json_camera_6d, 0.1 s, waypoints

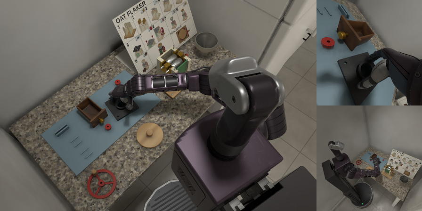R -163 -12 1118, 0 50 87, -91 -36 21, 72, tips 12 -3 105, 20 81 106, 5 82 106, -8 34 56, -18 33 50. Base. Camera 1001, 0 -50 -87
{"arm": {"position": [-0.163, -0.012, 1.118], "rotation": [-0.413, 0.789, -0.454, -0.911, -0.357, 0.207], "gripper": 0.072, "thumb": [0.012, -0.003, 0.105], "index": [0.020, 0.081, 0.106], "middle": [0.005, 0.082, 0.106], "ring": [-0.008, 0.034, 0.056], "little": [-0.018, 0.033, 0.050]}, "base": [0.000, 0.000, 0.000]}

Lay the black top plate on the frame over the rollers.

{"arm": {"position": [-0.163, -0.009, 1.124], "rotation": [-0.413, 0.790, -0.453, -0.911, -0.359, 0.205], "gripper": 0.072, "thumb": [0.012, -0.003, 0.105], "index": [0.020, 0.080, 0.106], "middle": [0.005, 0.082, 0.106], "ring": [-0.009, 0.034, 0.055], "little": [-0.018, 0.033, 0.049]}, "base": [0.000, 0.000, 0.000]}
